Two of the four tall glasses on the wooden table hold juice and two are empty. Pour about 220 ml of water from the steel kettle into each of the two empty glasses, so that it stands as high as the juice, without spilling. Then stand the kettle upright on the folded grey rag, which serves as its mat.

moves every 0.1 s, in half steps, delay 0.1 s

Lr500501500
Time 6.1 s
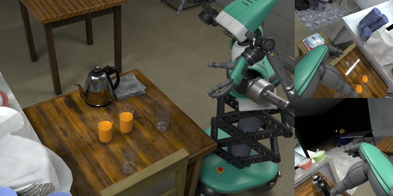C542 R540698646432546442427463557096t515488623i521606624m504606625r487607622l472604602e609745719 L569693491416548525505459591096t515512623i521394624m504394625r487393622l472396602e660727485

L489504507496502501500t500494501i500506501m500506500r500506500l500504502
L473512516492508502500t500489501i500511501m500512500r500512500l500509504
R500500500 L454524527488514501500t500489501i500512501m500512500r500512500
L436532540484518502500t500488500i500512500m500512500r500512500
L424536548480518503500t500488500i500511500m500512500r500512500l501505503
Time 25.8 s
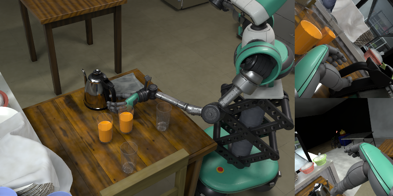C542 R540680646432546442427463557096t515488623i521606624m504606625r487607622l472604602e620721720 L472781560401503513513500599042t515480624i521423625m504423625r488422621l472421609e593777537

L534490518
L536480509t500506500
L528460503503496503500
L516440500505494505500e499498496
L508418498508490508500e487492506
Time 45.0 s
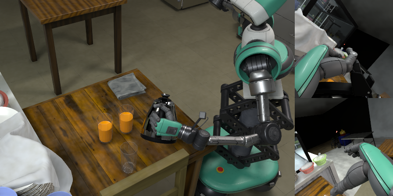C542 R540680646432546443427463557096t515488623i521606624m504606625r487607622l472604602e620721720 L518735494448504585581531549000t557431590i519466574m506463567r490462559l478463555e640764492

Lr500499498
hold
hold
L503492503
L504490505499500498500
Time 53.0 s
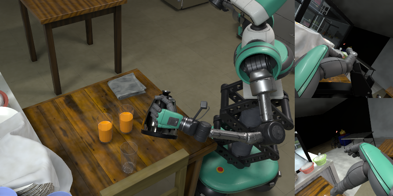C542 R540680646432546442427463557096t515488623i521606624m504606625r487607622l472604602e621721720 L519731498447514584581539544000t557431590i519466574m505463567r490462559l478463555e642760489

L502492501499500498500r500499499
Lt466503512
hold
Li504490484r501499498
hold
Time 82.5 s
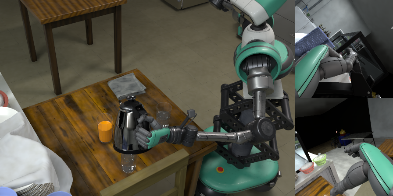C542 R540680646432546442427463557096t515488623i521606624m504606625r487607622l472604602e620721720 L498712459410478537534518593000t556431590i519466574m505463567r490462559l478463555e629748481

L502496613524488510500e505494496
L504496611521488509500e492500500
L506502610519488509500e480502501
L507498610517488510500
L508502612515488508500
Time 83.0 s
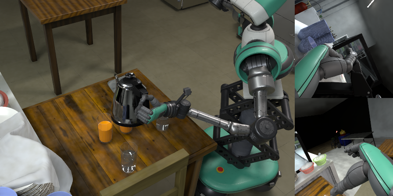C542 R540680646432546442427463557096t515488623i521606624m504606625r487607622l472604602e620721720 L499714487409466522522503598000t556431590i519466574m505463567r490462559l478463555e627748481

L508502612512488507500
L509504609512488505500
L509508608510490506500
L507512608510492506500
L505516609510492506500
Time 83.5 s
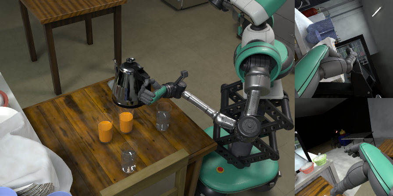C542 R540680646432546443427463557096t515488623i521606624m504606625r487607622l472604602e620721720 L501718515408462509511497599000t556431590i519466574m505463567r490462559l478463555e612754487

L506516610509492504500
L503520609507492504500r499498499e445562586
L503524607507494504500e450550589
L502530605507494502500e458546588
L503534603507496502500e465540591
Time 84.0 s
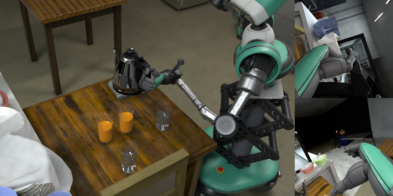C542 R540680646432546443427463557096t515488623i521606624m504606625r487607622l472604602e621721720 L502725540408460501504493600000t556431590i519466574m505463567r489462559l478463555e601767505

L501538601507496502500r500499498e469534590
L500540599507496502500t465505513e474526588
L499546596506498500500r501499498e478522587
L498550592507498502500e484516583
L497556586506498500500e487512582
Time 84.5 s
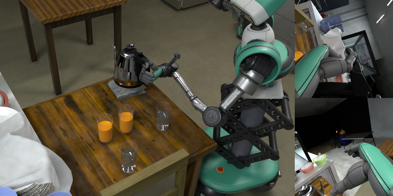C542 R540680646432546443427463557096t515488623i521606624m504606625r487607622l472604602e620721720 L502737566408460497500491600000t556431590i519466574m505463567r490462559l478463555e593775527

L496560582506498500500r500499499e493508579
L496568576e495506574
L496574568506500500500e498504569
L495570549e503502555
L496558532e503500541
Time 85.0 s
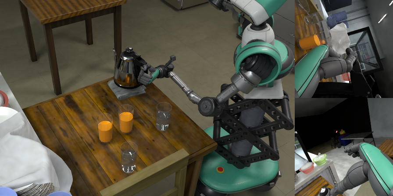C542 R540680646432546443427463557096t515488623i521606624m504606625r487607622l472604602e620721720 L501756586408460494498489599000t556431590i519466574m505463567r490462559l478463555e592777547

L500544516
L502530508
L501522504
L501518502
L501508502
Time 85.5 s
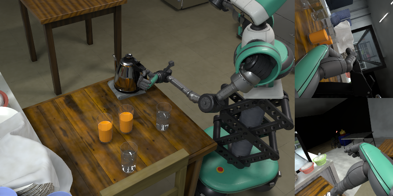C542 R540680646432546442427463557096t515488623i521606624m504606625r487607622l472604602e620721720 L500767590408460494498489599000t556431590i519466574m505463567r490462559l478463555e593778554

Lt466505514
L500502500
hold
Lt483504510i501494492m500499499r500500499l500499500
Lt488501508i501494504m500499504r500501501
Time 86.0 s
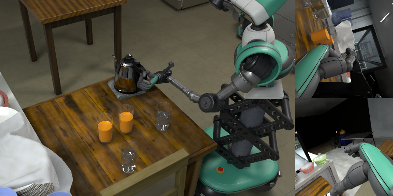C542 R540680646432546442427463557096t515488623i521606624m504606625r487607622l472604602e621721720 L500768590408460494499488599000t556430590i519466574m506463567r490462559l478463555e593778554

Lt499488503i503473536m500490535r500503516l501501504
Lt503476493i507424541m499444558r498480552l498495528
Lt498467483i508396515m492396535r494425556l487461546
L499500498t495474480i504419486m495398497r493394520l483418525
Lt493487489m504444481r495415486l485426502
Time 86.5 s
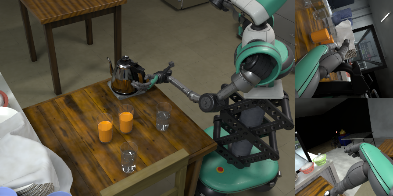C542 R540680646432546442427463557096t515488623i521606624m504606625r487607622l472604602e621721720 L500768590408460494499487599007t562403579i526377613m500385626r486418622l474442600e593778554

Lt498498499i499496496m505482487r499472487
Li499509506m504498498r500497496l500489491
L500498500t504503503i498531513m501517509r501510506l500498498
Lt504504504i497547507m501544512r502529509l502514507
Lt502504504i498543498m501554503r503548504l505536508
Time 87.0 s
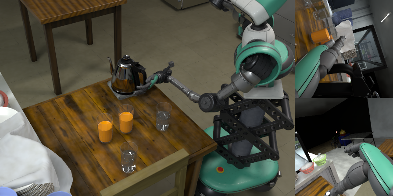C542 R540680646432546442427463557096t515488623i521606624m504606625r487607622l472604602e621721720 L500768590408460494499487599002t561400577i524392613m504373618r484375612l462386593e593778555

Lt501503503i499525494m500542494r503545495l506542500
Lt501502501r501525492l504529495
Lt504503501i500505497m500507496r500508496l502513495
Lr500503498l501505497
Ll501503498
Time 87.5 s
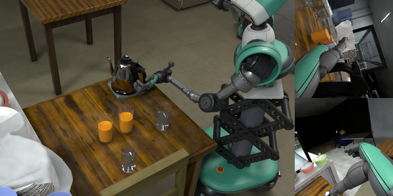C542 R540680646432546442427463557096t515488623i521606624m504606625r487607622l472604602e621721720 L500768590408460494499487599000t563403580i523419606m505415611r487420607l468429593e593778555

hold
L501500498
L509498489
L520494476
L526488468
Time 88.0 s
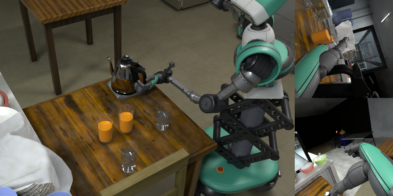C542 R540680646432546442427463557096t515488623i521606624m504606625r487607622l472604602e621721720 L502767588408460494499487599000t565404580i523420605m505416611r487421606l469431591e595779552

L531482462
L539468460e518508443
L544456457e518506437
L546446456
L547440458e536512457
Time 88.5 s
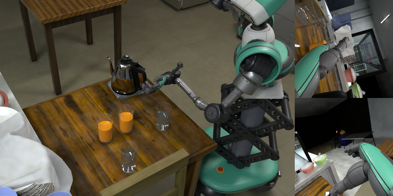C542 R540680646432546442427463557096t515488623i521606624m504606625r487607622l472604602e621721720 L511760578408461494499487599000t565404580i523420605m505416611r487421606l469431591e599781540

L547434460e536510465
L548432462
L544434465
L539440469e519502478
L531452477e523508494
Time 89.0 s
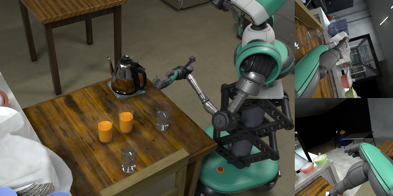C542 R540680646432546442427463557096t515488623i521606624m504606625r487607622l472604602e620721720 L524741567408461494499487599000t565404580i523420605m505416611r487421606l469431591e607783528

L522464483e519506501
L512480490
hold
L500500500
hold
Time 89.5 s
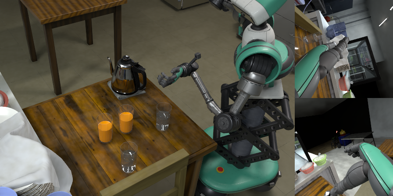C542 R540680646432546442427463557096t515488623i521606624m504606625r487607622l472604602e621721720 L527737565408460494499487599000t565404580i523420605m505416611r487421606l469431591e610784528

hold
hold
hold
hold
hold
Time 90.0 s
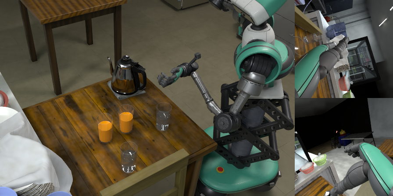C542 R540680646432546442427463557096t515488623i521606624m504606625r487607622l472604602e621721720 L527737565408460494499487599000t565404580i523420605m505416611r487421606l469431591e610784528

hold
hold
hold
hold
hold
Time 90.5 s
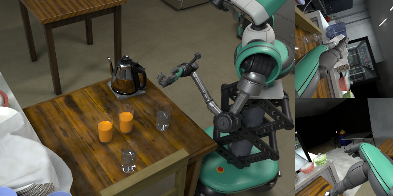C542 R540680646432546442427463557096t515488623i521606624m504606625r487607622l472604602e621721720 L527737565408460494499487599000t565404580i523420605m505416611r487421606l469431591e610784528

hold
hold
hold
hold
hold
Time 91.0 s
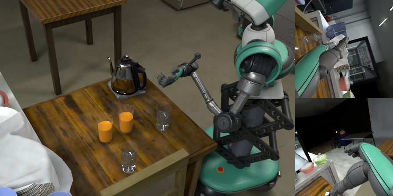C542 R540680646432546442427463557096t515488623i521606624m504606625r487607622l472604602e621721720 L527737565408460494499487599000t565404580i523420605m505416611r487421606l469431591e610784528

done
